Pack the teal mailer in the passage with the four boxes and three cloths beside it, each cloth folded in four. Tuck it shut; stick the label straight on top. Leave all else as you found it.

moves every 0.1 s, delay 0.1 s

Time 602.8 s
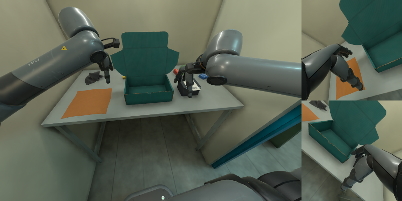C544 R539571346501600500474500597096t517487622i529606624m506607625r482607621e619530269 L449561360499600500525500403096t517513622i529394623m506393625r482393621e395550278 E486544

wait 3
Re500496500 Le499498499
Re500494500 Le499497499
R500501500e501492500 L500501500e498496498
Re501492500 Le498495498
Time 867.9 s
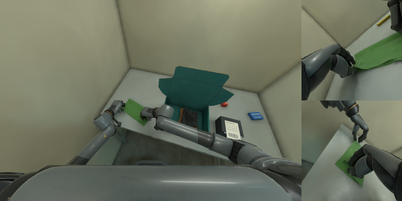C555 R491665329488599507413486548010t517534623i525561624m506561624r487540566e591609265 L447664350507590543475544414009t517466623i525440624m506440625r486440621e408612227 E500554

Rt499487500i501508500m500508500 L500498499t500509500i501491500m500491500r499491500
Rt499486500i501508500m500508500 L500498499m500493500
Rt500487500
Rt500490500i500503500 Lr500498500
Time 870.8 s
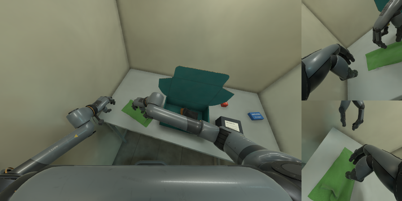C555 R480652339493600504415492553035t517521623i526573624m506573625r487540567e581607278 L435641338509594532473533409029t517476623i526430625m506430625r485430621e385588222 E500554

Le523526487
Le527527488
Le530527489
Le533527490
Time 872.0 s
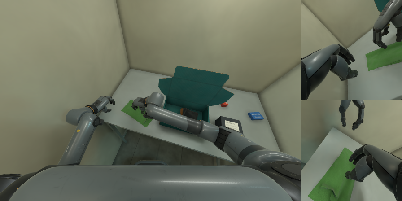C555 R480652339493600504415492553035t517521623i526573624m506573625r487540567e580607278 L435641338509595531473533409029t517476623i526430625m506430625r485430621e417614214 E500554

R491517506497503496500 L500500500
R490521508497504495500
R490520507498504495500
R494512504
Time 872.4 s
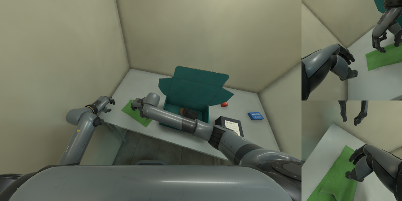C555 R477658341498600501417498556035t517521623i526573624m506573625r487540567e574608280 L435641338509595531473532409029t517476623i526430625m506430625r485430621e417614214 E500554

R498504501500501499500
hold
hold
hold
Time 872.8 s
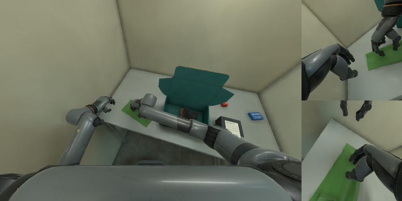C555 R475662342501600500419500558035t517521623i526573624m506573625r487540567e571609281 L435641338509595531473532409029t517476623i526430625m506430625r485430621e417614214 E500554

hold
hold
hold
R499500499
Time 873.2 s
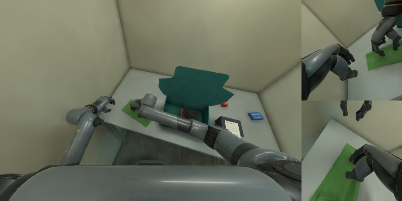C555 R475662342501600500419500558035t517521623i526573624m506573625r487540567e571609281 L435641338509595531473532409029t517476623i526430625m506430625r485430621e417614214 E500554

R499500500
hold
hold
R500505500
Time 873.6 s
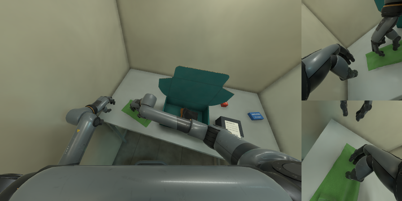C555 R475662342501600500419500558035t517521623i526573624m506573625r487540567e571609281 L435641338509595531473532409029t517476623i526430625m506430625r485430621e417614214 E500554

R501511499
R501510499
R500506500
R500505500
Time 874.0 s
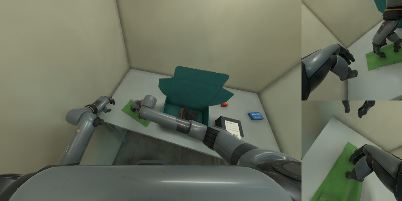C555 R475665342501600500419500558035t517521623i526573624m506573625r487540567e570609280 L435641338509595531473532409029t517476623i526430625m506430625r485430621e417614214 E500554

R500505499
R501505499499500500500
Rm500501500
Ri500501501
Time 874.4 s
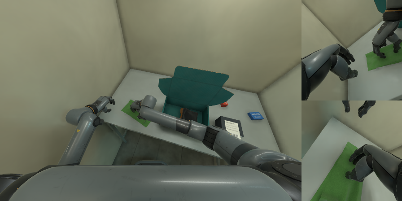C555 R475665342500600500419500558035t516521623i526572624m506572624r487540567e570609281 L435641338509595531473533409029t517476623i526430625m506430625r485430621e417614214 E500554

hold
Rm500502501
Ri500502501m500501501
Rt501503500i500498500m500498500
Rt500505500i499495500m500495500
Ri499494500
Rt500504500m500495500
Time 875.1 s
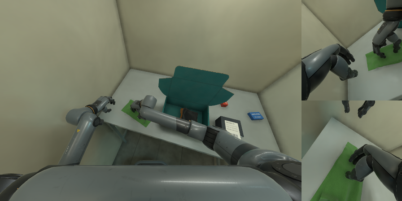C555 R475665342499600500419499558032t517522623i526571625m506571624r487540567e570609280 L435641338509595531473532409029t517476623i526430625m506430625r485430621e417614214 E500554

Rt500504500i499494500m500495500
Ri499494500m500495500
Rt500504500i499494500m500495500
Rt500504500i499494500m500495500
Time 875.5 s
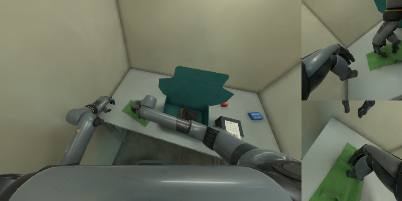C555 R475665342499600500418499558022t516526623i525565625m506565625r487540567e570609280 L435641338509595531473533409029t517476623i526430625m506430625r485430621e417614214 E500554

Rt500504500i499493499m500495500
Rt500505500i499493499m500495500
Rt500505500i499494500m500495500
R501505500t500505500i500495500m500495500
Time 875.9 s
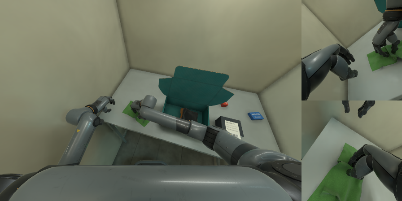C555 R475665342500600500419500558012t516530624i524557625m506559625r487540567e570609281 L435641338509595531473533409029t517476623i526430625m506430625r485430621e417614214 E500554

Rt501505500i500495500m500495500
Rt501505500i499494499m500495500
Rt501506500m500495500
Rt501502500i500495499m500495500
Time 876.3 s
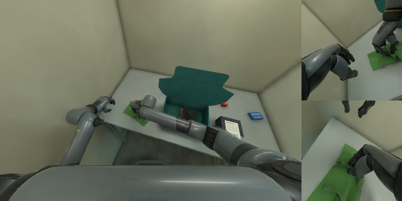C555 R475665342500600500418500558002t516534624i524552625m506553625r487540567e570609281 L435641338509595531473533409029t517476623i526430625m506430625r485430621e417614214 E500554

Rt501505498i500498499m500498499
Rt501512496i500494498m500496497r500500498
Rt502518494i499492497m500493496r500500497
Rt502520494i499492497
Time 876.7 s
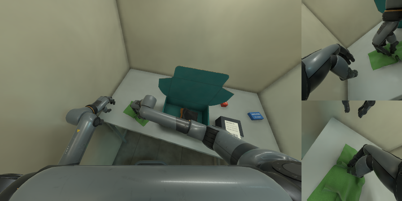C555 R475665342500600500418500558000t516534624i524549624m506549624r487540567e570609281 L435641338509595531473532409029t517476623i526430625m506430625r485430621e417614214 E500554

Rr500500497
Rr500500497
Rm500493497r500500497
Rr500500497
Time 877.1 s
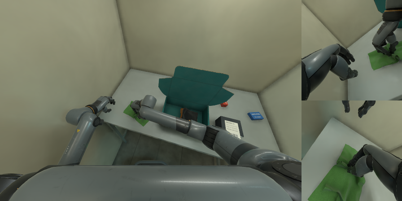C555 R475665342500600500418500558000t516536624i524549624m506549624r487540563e569609281 L435641338509595531473533409029t517476623i526430625m506430625r485430621e417614214 E500554

Rr500500497
Rt502519493i499491496
Rr500501498
Rr500501498
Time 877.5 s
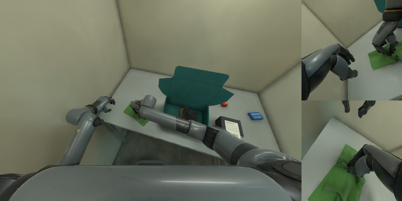C555 R475665342500600500418500558000t516536624i524549625m506548624r487540559e570609281 L435641338509595531473533409029t517476623i526430625m506430625r485430621e417614214 E500554

hold
Rm500493496r500501499
R501501500
R501496499r500502499
R500491500
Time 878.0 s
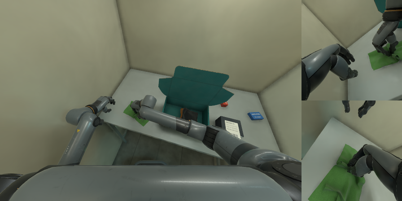C555 R475665342500600500418500558000t516537624i524550625m506548624r487542557e570609281 L435641338509595531473532409029t517476623i526430625m506430625r485430621e417614214 E500554

R500488500
R500488500
R500488500
R500483501500499500500
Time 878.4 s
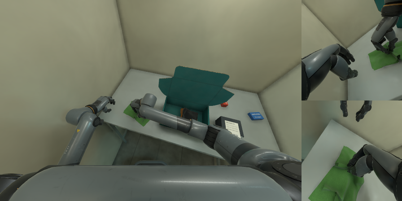C555 R475661342500600500419500558000t516537624i524550625m506548624r486543556e571609281 L435641338509595531473532409029t517476623i526430625m506430625r485430621e417614214 E500554

R500478502500497500500
R501476502500496500500
R502476501500496500500
R502476502500497500500
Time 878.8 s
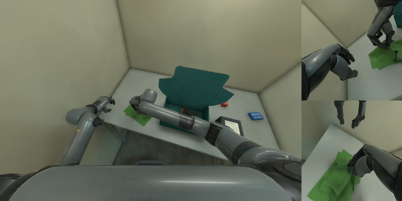C555 R475652342500600500417500555000t516537624i524550625m506548624r486543556e572606284 L435641338509595531473532409029t517476623i526430625m506430625r485430621e417614214 E500554

R501476502500497500500
R501476502500496500500
R502476502499496500500
R502476502499497500500
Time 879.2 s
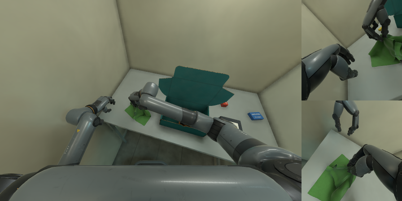C555 R476642343500600500414500551000t516537624i524550625m506548624r486543556e574603287 L435641338509595531473532409029t517476623i526430625m506430625r485430621e417614214 E500554

R501475502500497500500
R502475502500497500500
R502477502500497500500
R501487501
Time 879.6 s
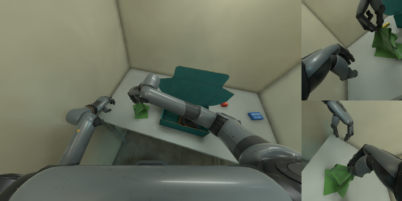C555 R477631344500600500411500547000t516537624i524550625m506548624r486543556e575599291 L435641338509595531473532409029t517476623i526430625m506430625r485430621e417614214 E500554

R500495500500499500500
hold
hold
hold
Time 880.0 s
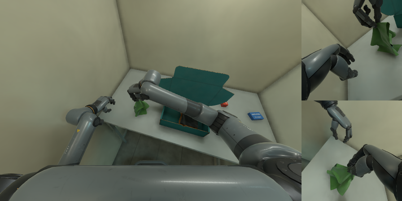C555 R477628344500600500411500545000t516537624i524550625m506548624r486543556e576598292 L435641338509595531473532409029t517476623i526430625m506430625r485430621e417614214 E500554

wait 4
R501491502500502501500
R501482505501505502500
R501478506502506503500
R501479506502506503500
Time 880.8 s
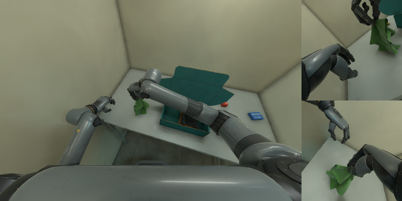C555 R477624345499600501412499548000t516537624i524550625m506548624r486543556e576597292 L435641338509595531473532409029t517476623i526430625m506430625r485430621e417614214 E500554

R502480506502507502500
R502481506502507502500
R501484507502506502500
R502487507501505502500
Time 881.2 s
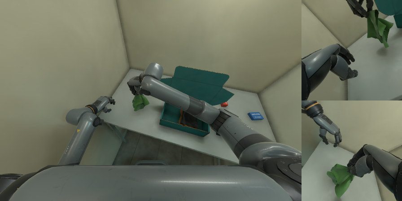C555 R477615348495600504418494556000t516537624i524550625m506548624r486543556e576597293 L435641338509595531473532409029t517476623i526430625m506430625r485430621e417614214 E500554

R502488508502505502500
R502489509502505502500
R502489508502506502500
R503489509502506502500
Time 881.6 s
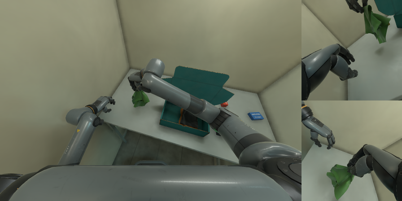C555 R478610351492599507422490562000t516537624i524550625m506548624r486543556e575596294 L435641338509595531473532409029t517476623i526430625m506430625r485430621e417614214 E500554

R502490508502505502500
R502490509502505502500e501497502
R502490509502506502500e501497503
R503490508502506502500
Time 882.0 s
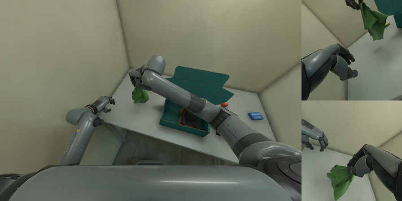C555 R479606355490599510428486568000t516537624i524550625m506548624r486543556e575595294 L435641338509595531473532409029t517476623i526430625m506430625r485430621e417614214 E500554

R502494505
hold
hold
hold
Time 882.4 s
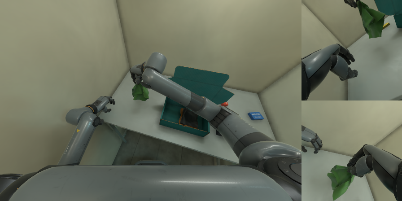C555 R480603358489599512432483572000t516537624i524550625m506548624r486543556e575595295 L435641338509595531473532409029t517476623i526430625m506430625r485430621e417614214 E500554

hold
hold
hold
hold
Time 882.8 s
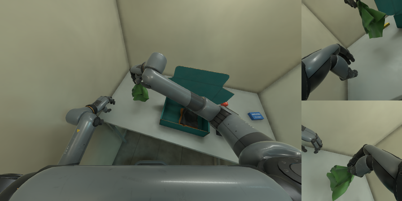C555 R480603358489599512432483571000t516537624i524550625m506548624r486543556e575595295 L435641338509595531473532409029t517476623i526430625m506430625r485430621e417614214 E500554

hold
hold
hold
hold
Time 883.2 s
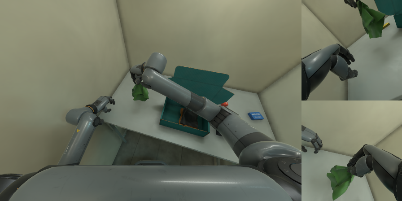C555 R480603358489599512432483571000t516537624i524550625m506548624r486543556e575595295 L435641338509595531473532409029t517476623i526430625m506430625r485430621e417614214 E500554

hold
hold
hold
R500497500 L505499502499499494500
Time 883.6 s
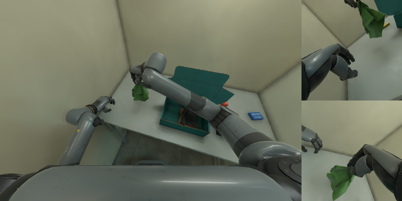C555 R480603358489599512432483571000t516537624i524550625m506548624r486543556e575595295 L435641338509595531473532409029t517476623i526430625m506430625r485430621e417614214 E500554

R500495500 L509498504497498487500
R500494500 L510498506496498484500
R500494500 L510499506496498484500
R499494500 L510499506496497484500
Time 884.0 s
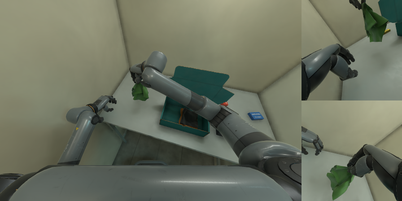C555 R480601358489599512432483571000t516537624i524550625m506548624r486543556e575594295 L439640339523593528480533408029t517476623i526430625m506430625r485430621e417615216 E500554

R500494500 L511498505496497484500
R500494500 L511499505496498484500
R500494500 L511499505496498484500
R500494500 L510499506497498484500
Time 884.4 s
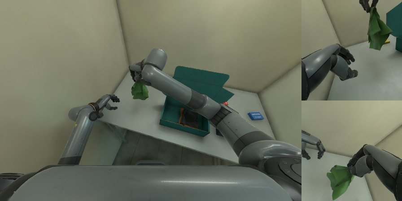C555 R479599358489599512432483571000t516537624i524550625m506548624r486543556e574593296 L444640342544587524492530405029t517476623i526430625m506430625r485430621e419616219 E500554

R500494500 L510499506496498484500
R500494500 L511500505496498484500
R500494500 L511500504496497484500
R500494500 L511499505496497484500
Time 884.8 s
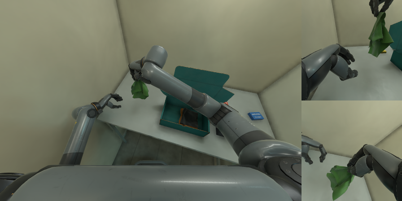C555 R479596358489599512432483571000t516537624i524550625m506548624r486543556e574592297 L450639344563575521501526403029t517476623i526430625m506430625r485430621e421618222 E500554

R500494499 L511500505496498484500
R500494500 L511500505497498484500
R500494500 L511500505496498484500
R501494500 L511500505496498485500
